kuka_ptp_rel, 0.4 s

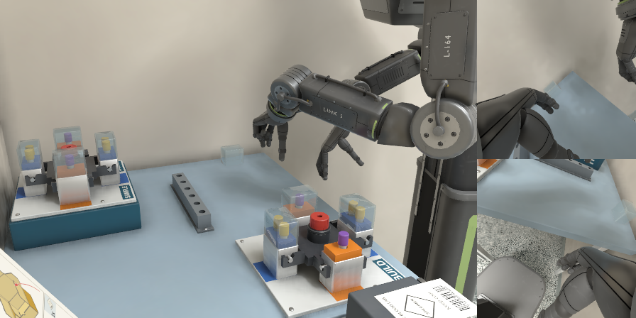R joints -51 12 -14 120 3 -51 22, 118 -129 837, -39 22 -90, 92 1 -39, 81, tips 13 -10 103, 18 89 104, 3 90 105, -11 90 102, -24 88 86. L joints -8 14 -36 116 27 -66 -32, 310 -19 934, 2 -6 -100, -37 93 -6, 71, tips 13 3 104, 20 -81 105, 6 -81 105, -8 -34 55, -18 -33 50. Torso joints 918. Base. Camera 383 956 1287, 1 -93 -36, -100 -1 0

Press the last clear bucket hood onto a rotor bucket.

R: PTP_REL {A1 0.00, A2 0.04, A3 0.02, A4 -0.10, A5 0.06, A6 0.12, A7 -0.01}
L: PTP_REL {A1 15.33, A2 -6.67, A3 -12.59, A4 -17.34, A5 -2.34, A6 6.97, A7 11.40}
L: GRIP(71.9)
